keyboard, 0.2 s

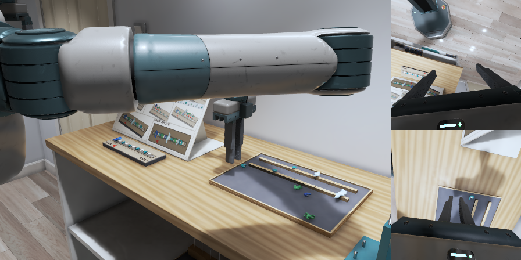R 100 391 856, 0 100 0, 67 0 74, 20. L -555 153 1053, 0 100 0, -94 0 34, 128. Base. Camera 456, 0 34 94, 100 1 0

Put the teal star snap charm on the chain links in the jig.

R> d46 f2 s7 q2
